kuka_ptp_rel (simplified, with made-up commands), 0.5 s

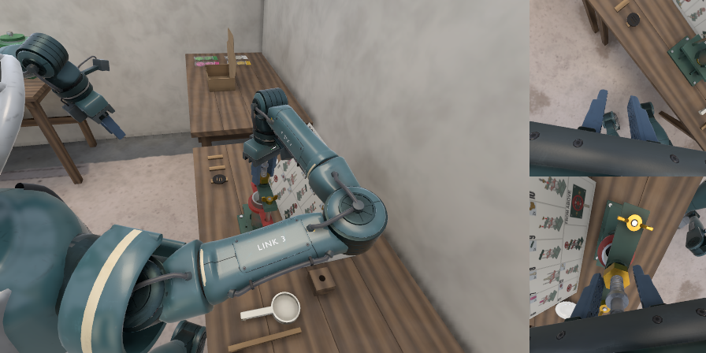R joints 117 64 -103 104 -75 98 164, 428 -324 288, 0 2 -100, -82 57 1, 42. L joints 111 32 -76 112 -80 95 56, 404 63 377, 31 -15 -94, -44 -90 0, 30. Torso joints 326. Base. Camera -79 -402 749, 74 11 -67, 19 -98 5

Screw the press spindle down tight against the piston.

R: PTP_REL {A1 -2.95, A2 0.44, A3 3.71, A4 0.07, A5 -1.02, A6 1.17, A7 -58.11}
